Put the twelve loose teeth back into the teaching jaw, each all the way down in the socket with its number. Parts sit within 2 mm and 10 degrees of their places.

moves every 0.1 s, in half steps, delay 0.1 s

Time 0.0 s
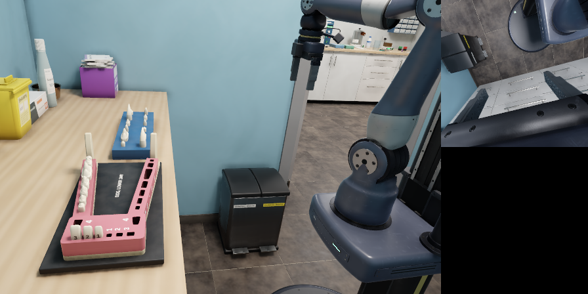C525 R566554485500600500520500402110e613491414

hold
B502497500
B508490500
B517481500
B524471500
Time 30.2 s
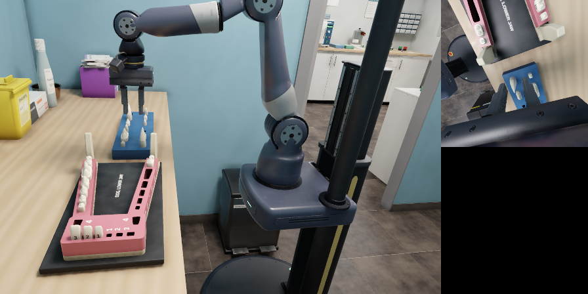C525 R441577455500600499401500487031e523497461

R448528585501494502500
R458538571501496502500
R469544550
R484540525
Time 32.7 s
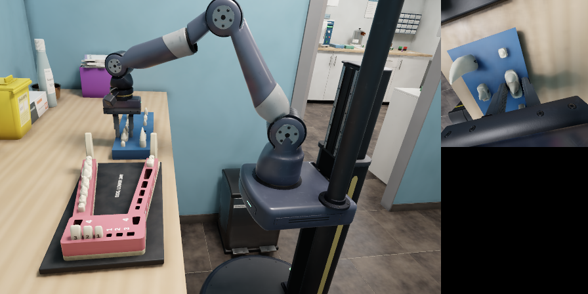C525 R428606476500600500402500482031e503508469

hold
R500498500
hold
hold
R500484500
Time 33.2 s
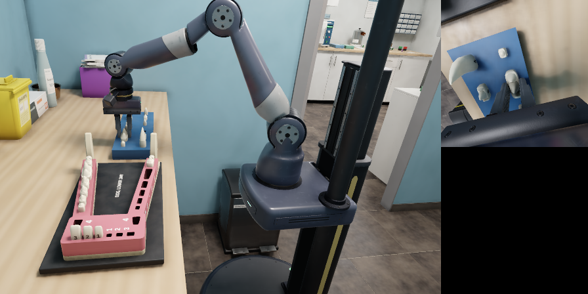C525 R428606476501600500402501482021e502508469

R502470499
R502456499
R504446499
R508436488
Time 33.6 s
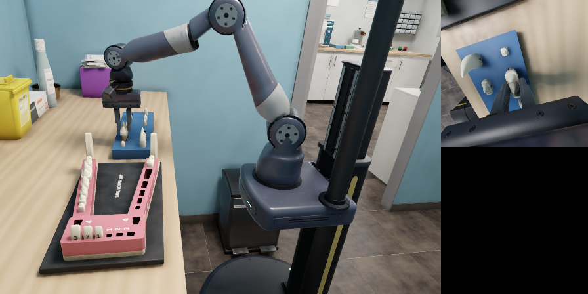C525 R428601476501600500402501482021e504506469

R516432473
R528434449500502500500
R538438430500504500500
R544446422500506500500
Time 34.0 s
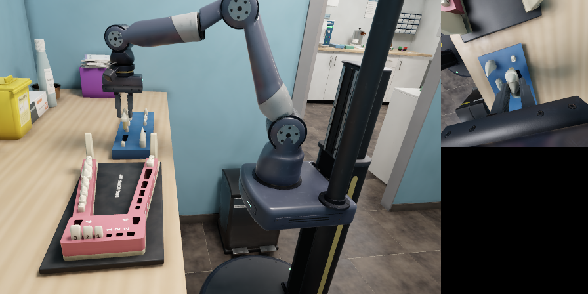C525 R432585468500600500401500483021e512502466

R546454417
R547460414500504500500
R547464414498506501500
R547470412497506499500
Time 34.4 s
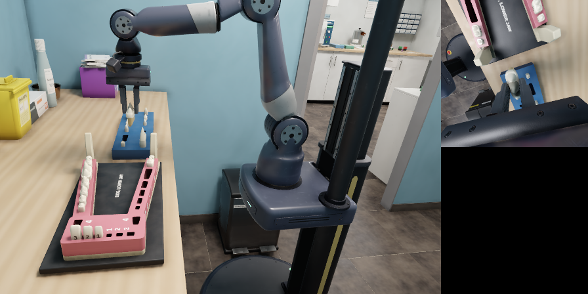C525 R442575449500600501401500487021e523497460

R548476410499504498500
R548486410500504500500
R548496412498504501500
R545512415498504501500
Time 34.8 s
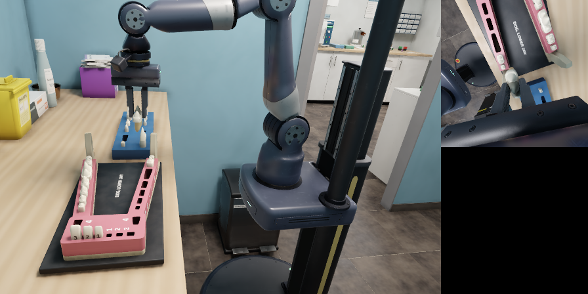C525 R451571432500600501401500490021e530495456

R539532422500504500500
R530552442499504498500
R520568463497504499500
R509564484
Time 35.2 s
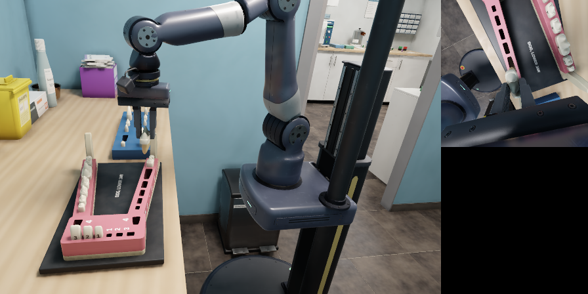C525 R460580414500600501400500493021e532495451

R505552496
R502538499
R501524502
R501512502
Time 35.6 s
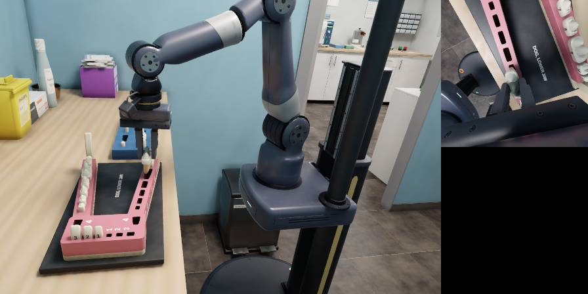C525 R461591412500600500400500494021e529496449

hold
hold
R501500502
R501504502
R501506502
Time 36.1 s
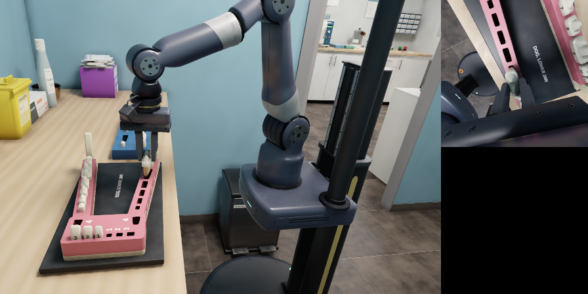C525 R461592412500600500400500494021e528496449

R501508502
R501510502
R501510502
R501508502
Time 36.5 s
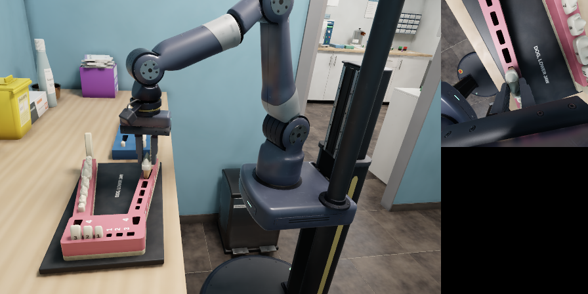C525 R461594412500600500400500494021e527496448

R501508502
R501508502
R501508502
R501510502
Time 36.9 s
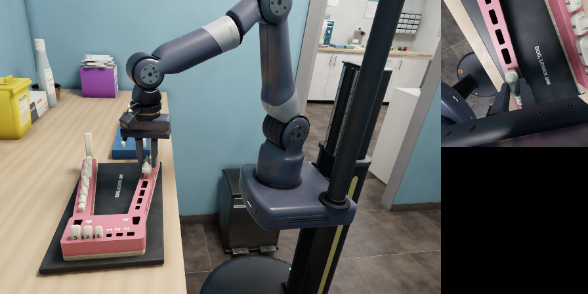C525 R461596412500600500400500494021e527497448

R501510502
R500508500
R500508500
R501508502
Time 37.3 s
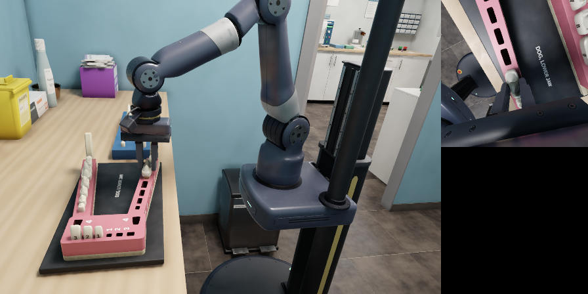C525 R461598412500600500400500494021e526497448

R501508502
R501508502
hold
R501502502
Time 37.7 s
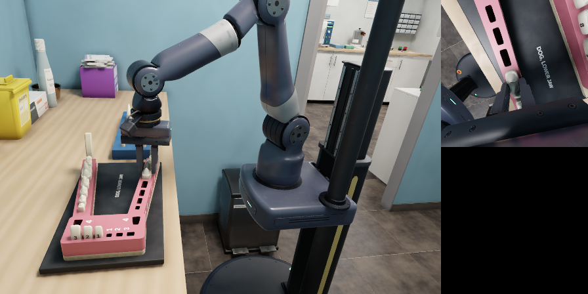C525 R461600412500600500400500494021e525498447

hold
hold
R501498502
hold
hold
hold
R501500502500500500510
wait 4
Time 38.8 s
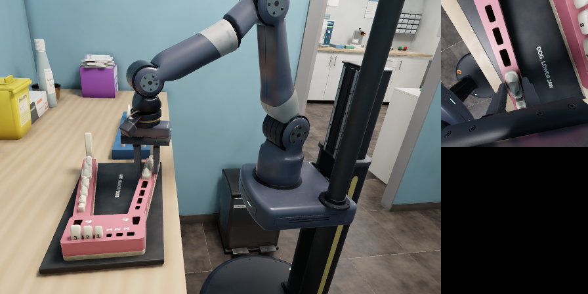C525 R461600412500600500400500494031e525498447

hold
R501486502
R501472502
R501454504
R500440511
R492436531500498500500
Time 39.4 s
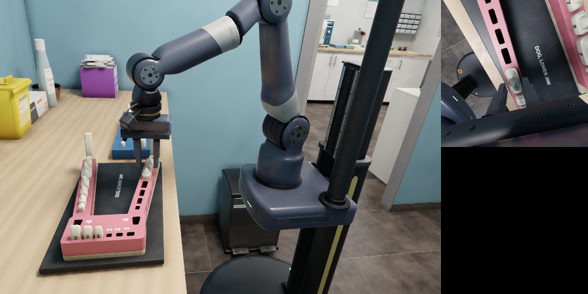C525 R461596413500600500400500494031e527496448

R486440554500496500500
R482452577500496500500
R476466592500496500500
R474480597502494499500
